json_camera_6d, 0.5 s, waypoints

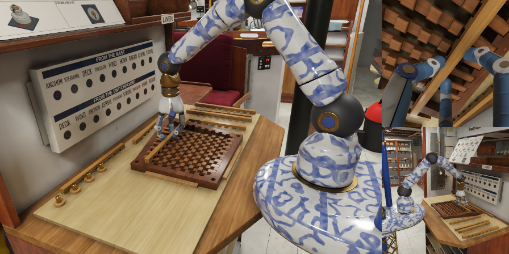R -66 25 951, 1 89 45, -92 -17 35, 35, tips 0 -8 147, 29 18 148, -29 18 147. Base. Camera 487, -2 -90 -43
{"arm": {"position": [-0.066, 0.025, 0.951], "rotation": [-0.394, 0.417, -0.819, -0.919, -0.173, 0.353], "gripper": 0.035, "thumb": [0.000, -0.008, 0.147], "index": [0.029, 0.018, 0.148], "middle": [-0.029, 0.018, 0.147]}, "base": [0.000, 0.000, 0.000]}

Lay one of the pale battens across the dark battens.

{"arm": {"position": [-0.068, 0.034, 0.957], "rotation": [-0.394, 0.398, -0.828, -0.919, -0.176, 0.353], "gripper": 0.019, "thumb": [0.000, 0.002, 0.142], "index": [0.026, 0.010, 0.146], "middle": [-0.026, 0.011, 0.146]}, "base": [0.000, 0.000, 0.000]}
